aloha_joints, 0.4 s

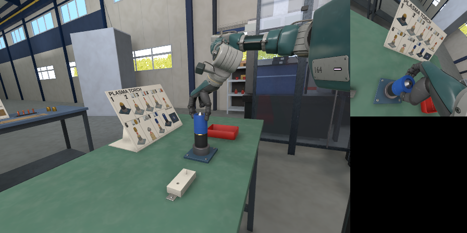R joints 99 34 -109 129 61 -100 135, 442 -83 1020, 0 1 -100, 77 -64 -1, 45, tips 16 16 124, 24 76 125, 6 76 125, -10 43 56, -22 42 51. Torso joints 762. Base. Camera 395 531 1176, 22 -94 -24, -97 -21 -6
[1.730, 0.586, -1.903, 2.244, 1.059, -1.748, 2.358, 0.46, 0.016, 0.016, 0.124, 0.024, 0.076, 0.125, 0.006, 0.076, 0.125, -0.010, 0.043, 0.056, -0.022, 0.042, 0.051, 0.762, 0.000, 0.000, 0.000]

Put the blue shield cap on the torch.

[1.834, 0.398, -2.008, 2.019, 1.476, -1.796, 2.865, 0.31, 0.017, 0.028, 0.123, 0.023, 0.069, 0.124, 0.006, 0.071, 0.124, -0.010, 0.043, 0.056, -0.021, 0.041, 0.051, 0.762, 0.000, 0.000, 0.000]
